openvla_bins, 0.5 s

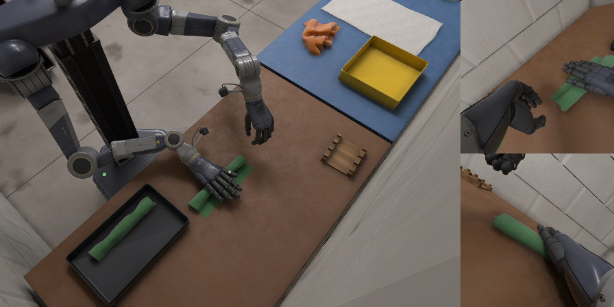R -25 118 1189, 43 70 57, 61 25 -75, 29, tips 55 104 75, 27 143 97, 5 153 102, -18 145 98, -40 122 86. L 74 -56 1144, -13 60 79, -54 -71 45, 24, tips 15 -27 124, 21 -66 125, 4 -66 125, -12 -67 122, -27 -69 110. Base. Camera 1910, 0 -51 -86

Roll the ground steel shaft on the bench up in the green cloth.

157 149 112 126 132 127 83 128 128 129 128 128 128 128 128 128 128 128 128 128 128 128 128 128 128 128 128 128 64 128 128 128 128 128 128 128 128 128 128 128 128 128 128 128 128 128 128
